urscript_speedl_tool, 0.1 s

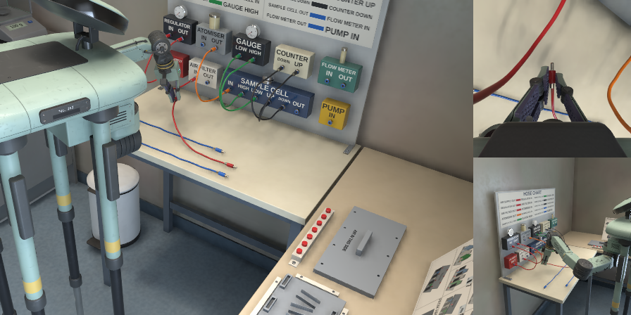R -169 884 1778, 22 94 25, 97 -19 -12, 11. Base. Camera 984, 4 54 84, 100 -8 0

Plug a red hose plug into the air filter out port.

speedl(in_tool([0.145, 0.100, 0.032, -0.33, -0.13, 0.61]), a=5)
rq_move(255)
set_base([0.000, 0.000, 0.00])
